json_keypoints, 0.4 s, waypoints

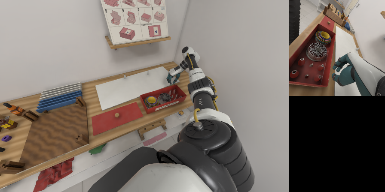R 391 -619 99, -1 1 -100, 53 85 0, 11, tips 15 34 124, 24 59 125, 6 59 125, -10 40 66, -22 39 59. Base. Camera 66 -57 608, 51 -42 -75, -63 -78 1
{"arm": {"points": [392.5, -620.2, 218.8, 382.5, -631.7, 98.8, 398.9, -605.8, 98.8], "thumb": [15.3, 33.6, 123.8], "index": [23.9, 59.3, 125.3], "middle": [5.9, 59.2, 125.0], "ring": [-9.8, 40.3, 65.7], "little": [-21.8, 39.0, 59.3]}, "base": [0.0, 0.0, 0.000]}

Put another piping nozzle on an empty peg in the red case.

{"arm": {"points": [393.0, -620.2, 218.8, 382.9, -631.8, 98.8, 399.3, -605.8, 98.8], "index": [24.3, 59.7, 125.8], "middle": [5.9, 59.3, 125.0], "ring": [-9.8, 40.2, 65.8], "little": [-21.6, 39.0, 59.3]}, "base": [-13.4, -70.7, 0.118]}
